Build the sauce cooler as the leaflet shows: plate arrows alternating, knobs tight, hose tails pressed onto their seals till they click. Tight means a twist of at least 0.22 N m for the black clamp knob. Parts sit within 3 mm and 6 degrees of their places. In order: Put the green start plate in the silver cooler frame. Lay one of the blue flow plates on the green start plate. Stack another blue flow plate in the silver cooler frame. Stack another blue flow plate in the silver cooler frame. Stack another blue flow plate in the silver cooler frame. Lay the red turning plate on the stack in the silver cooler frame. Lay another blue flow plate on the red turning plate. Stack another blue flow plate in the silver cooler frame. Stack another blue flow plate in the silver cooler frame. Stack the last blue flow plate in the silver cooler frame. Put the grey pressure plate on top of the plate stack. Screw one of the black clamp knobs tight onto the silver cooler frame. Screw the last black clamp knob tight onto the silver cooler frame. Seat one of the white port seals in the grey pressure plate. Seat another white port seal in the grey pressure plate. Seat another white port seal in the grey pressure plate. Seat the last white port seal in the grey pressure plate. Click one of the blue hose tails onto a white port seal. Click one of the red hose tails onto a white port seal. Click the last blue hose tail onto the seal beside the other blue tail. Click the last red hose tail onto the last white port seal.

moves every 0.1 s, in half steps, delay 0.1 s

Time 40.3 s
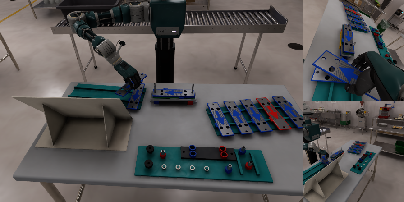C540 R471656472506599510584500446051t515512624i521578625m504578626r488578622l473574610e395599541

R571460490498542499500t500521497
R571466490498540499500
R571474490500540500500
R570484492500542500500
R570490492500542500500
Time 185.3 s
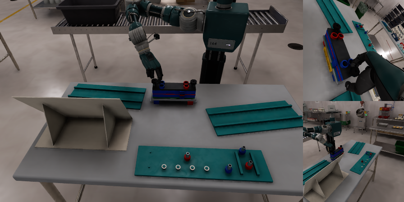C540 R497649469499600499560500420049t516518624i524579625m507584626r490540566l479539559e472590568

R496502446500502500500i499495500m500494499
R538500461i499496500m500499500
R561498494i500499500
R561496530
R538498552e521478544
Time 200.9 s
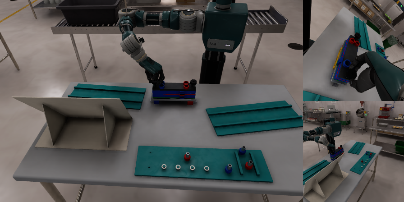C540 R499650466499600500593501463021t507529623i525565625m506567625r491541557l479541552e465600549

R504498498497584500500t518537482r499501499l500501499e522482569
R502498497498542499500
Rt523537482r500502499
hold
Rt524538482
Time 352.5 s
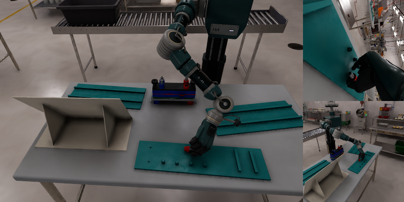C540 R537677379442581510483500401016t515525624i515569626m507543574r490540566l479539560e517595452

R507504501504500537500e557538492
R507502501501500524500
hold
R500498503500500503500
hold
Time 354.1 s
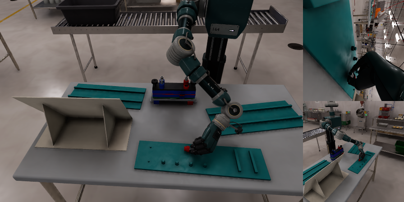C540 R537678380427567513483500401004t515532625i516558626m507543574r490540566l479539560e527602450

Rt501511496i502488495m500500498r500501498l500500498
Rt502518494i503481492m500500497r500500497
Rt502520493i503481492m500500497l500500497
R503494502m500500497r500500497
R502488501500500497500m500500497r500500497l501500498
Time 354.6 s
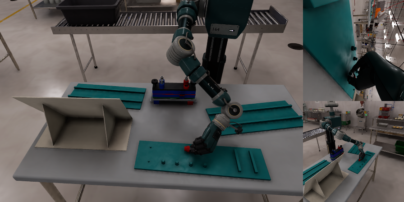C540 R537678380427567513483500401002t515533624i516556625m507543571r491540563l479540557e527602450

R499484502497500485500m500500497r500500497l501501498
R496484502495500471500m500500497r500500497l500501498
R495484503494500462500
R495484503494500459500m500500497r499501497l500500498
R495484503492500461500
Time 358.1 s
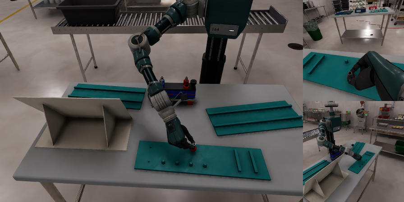C540 R535671380566574488483498401003t516533624i516557626m507545562r490543556l478542551e483611485

R503506502
R503504502
Rt500511497i502490497
Rt500513496i502488496
Rt500515495i502486494
Rt500518494i503483493
Rt501519493i504482492
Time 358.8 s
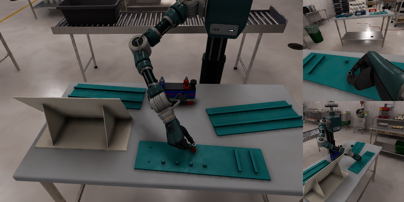C540 R535672380567573485483496402003t517533624i516556625m507545562r490543556l478542551e483614486

R505498504t500515495i502486495
Rt500505499i498495498
Rt500499500i495500499
Rt501498500i499501499
Rt501497500i500501500
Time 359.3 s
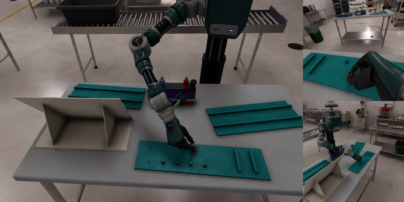C540 R535672380567573486483496402004t516533624i516557626m507545562r490543556l478542551e483614486

Rt500497500i499502500
Rt500494500i499507500m500500502r500499501l500499501
Rt499494500i499509500m500497504r500499502
Rt499497500m499499505r500498506l501498505
Ri500504500m499499508r500499504l501499504
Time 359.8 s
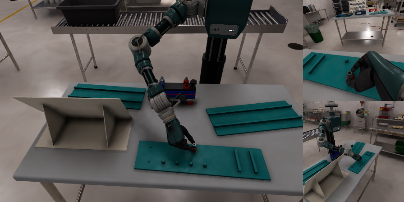C540 R535672380567573486483496402013t516526624i515564625m507545564r490542557l478541551e483614486

R504498501500500503500r500498506l501498504
R504496501502496514500m500501504r500499505l501499503
R507492501502490527500m500500502
R510490500503488535500m500500502l500500502e500446467
R510492503503488535500m500500502r500500501e503450467
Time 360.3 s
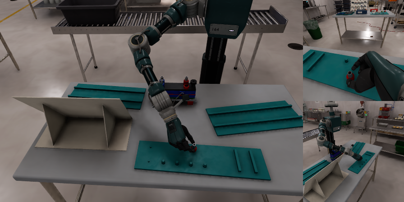C540 R535672380561579488486496401016t516525624i515568625m506544572r490540565l479539558e483610484

R510492503503488535500l500500501
R508494503503488535500m500500501l500501501
R509494502502488537500
R510496500502488537500
R510496500503488535500
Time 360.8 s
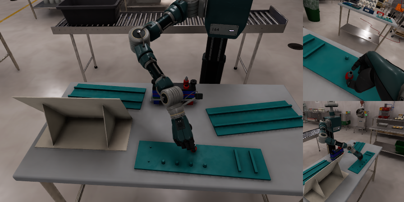C540 R536671380534594495499496400015t516525624i515568625m506543574r490540566l478539559e484600477

R508496499503490535500
R507498501503490535500
R509498502502488532500
R507496501501492521500
hold
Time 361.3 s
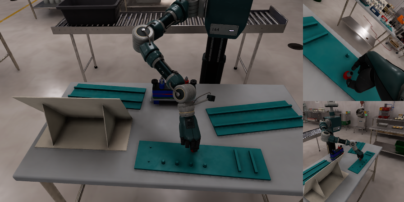C540 R536671380504600500509499400015t516525624i515568625m506543574r490540566l478539559e489596471

R502500501500500503500
hold
R503500502
R505504504t500504499i501495499e502498497
R508510503500500497500t500501500i500498500
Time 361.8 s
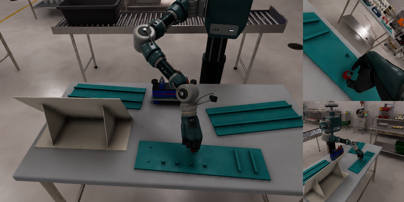C540 R536671380500600500511500401015t516525624i515568625m506543574r490540566l478539559e489595470

R508508503t499503500i499496500
Rt499502501
R503500502t500503500i500496500
Rt500504500i501495500
Rt500504500
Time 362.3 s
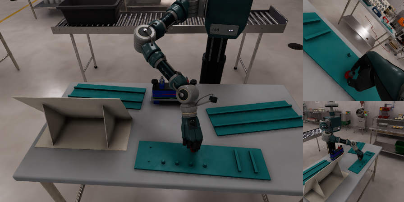C540 R537673381501600500511500401009t515529624i515564625m506543574r490540566l478539559e490596469

Rt500504500i501495500
Rt500504500i500495500
Rt500501500i500498500
Rt501516495i502485494m500500498r500500499l501500499
Rt503529487i505473486m500500497r500500497l501500497
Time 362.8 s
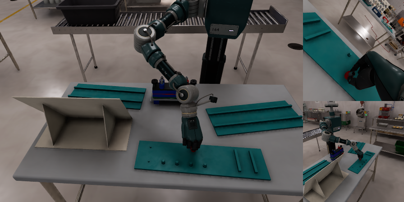C540 R537673381501600500511500401003t515533625i516559626m506543574r490540566l478539559e490596469

Rt504533484i506470483m500500497
R502496501i506469483m500500497r500500497l501500497
R502484501t505531485i506466482m500500497r500500497l500500498
R503468505500498500500m500500497l500500498
R503458525500492500500t506529486i506468483m500500497r500500497l500500498
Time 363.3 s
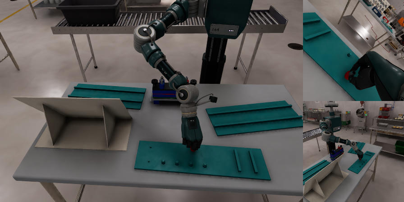C540 R537672381501600500511500401000t514537623i516558626m506544570r490540562l479539556e489595470

R503456551502486501500t505527488i505470485m500500497l500501498
R503454574502478501500t505525489i505473486m500500497r500501497l500501498e454466545
R504452589500474500500t505523491i505474488m500500497l500501498e451460553
R505452598500470500500t505522491i504476488l500501498
R507454602502468501500i505476489m500501498r499501499
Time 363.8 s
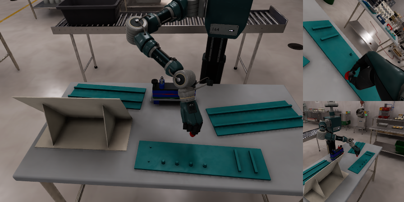C540 R537661394501600500525500403000t514536624i516558625m506544565r491541558l479541552e480587479

R506452599502468501500t504521492i504477490l500501499
R506452599503468500500t504522491i504476489r499501499
R507452602503468500500r500502499
R507452602502468501500e469472578
R507452602502470501500
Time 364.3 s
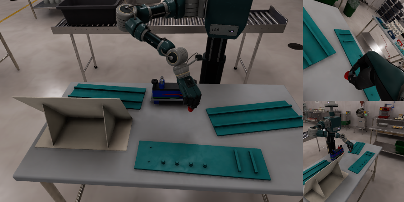C540 R538649420500600500550500414001t515536624i517558625m507545563r490542556l478542551e469580497

R505452601503470500500t504523491i504475488
R505454601503468500500
R505454601500468500500
R506468599500468500500
R506484593503472500500
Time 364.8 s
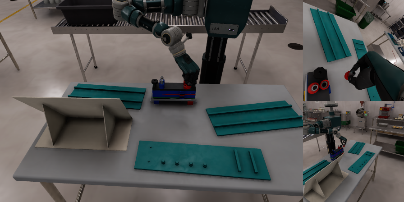C540 R539637446499600499572500430001t515535624i516558625m507545563r490543556l478542551e463576518

R505516565503480500500
R505540532503490500500
R503544510
R503532502
R503516502
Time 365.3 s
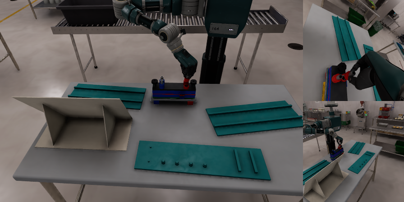C540 R539641459499600500581501442001t515535624i516558625m507545563r490543556l478542551e462579529

hold
hold
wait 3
R503500500
hold
R503500500
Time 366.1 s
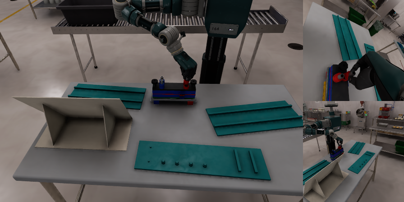C540 R539643459499600500581501442001t515535624i516558625m507545563r490543556l478542551e462579529

R503500500
hold
hold
R502504501497498495500
R502510501493498489500
R499512502493500489500
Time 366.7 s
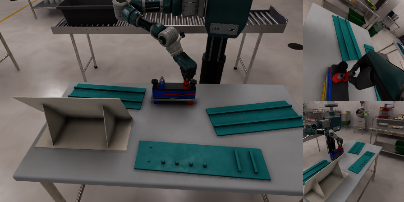C540 R539644459502600499582498442001t515535624i516558625m507545563r490543556l478542551e462580529

R499512502495500491500
hold
hold
hold
hold
Rt506523490
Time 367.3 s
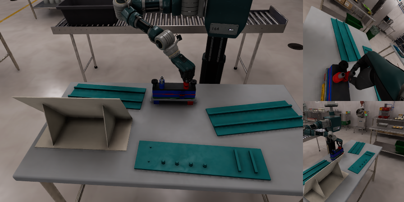C540 R538646459507600496581492443001t515535624i516558625m507545563r490543556l478542551e462581533

R505500504
hold
Rt503525490i505474488
Rt502526489i505473486
hold
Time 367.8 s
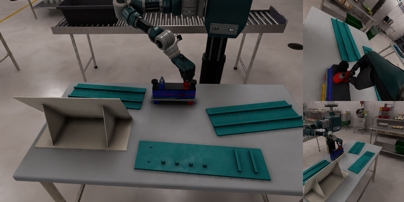C540 R539646459507600496581492443001t517535624i516558625m507545563r490543556l478542551e462581533

Ri505473487
R503498500497500500500
R502498497495500503500
R501500498
hold
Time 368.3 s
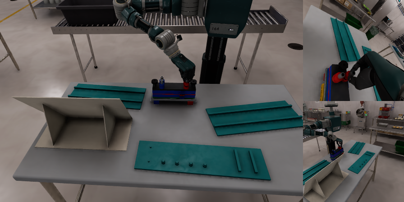C540 R538645459506600493582491443001t516536624i516558625m507545563r490543556l478542551e462581533

Rt503525490
hold
hold
hold
R504502501501502498500t503524490i505475488
R504504501504502498500
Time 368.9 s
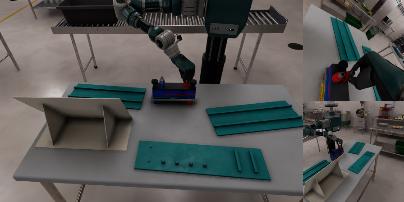C540 R538646459506600493582491443001t516535624i516558625m507545563r490543556l478542551e462581533

R504506501
R504508501
R503506502
hold
hold
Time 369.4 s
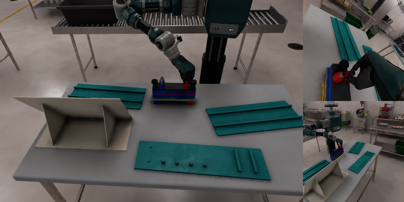C540 R538647459507600495581492442001t516535624i516558625m507545563r490543556l478542551e462581532

hold
R504506501t502524491
R504512501
R504514501e499498494
R503514502
hold
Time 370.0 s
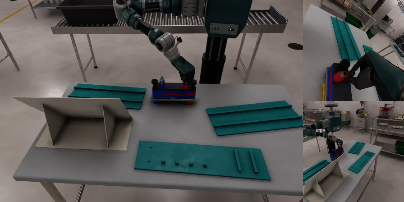C540 R538649459507600495581492442001t516535624i516557625m507545563r490543556l478542551e462581532

hold
R503508500
R502502501t503525490
R504498501
R504496501
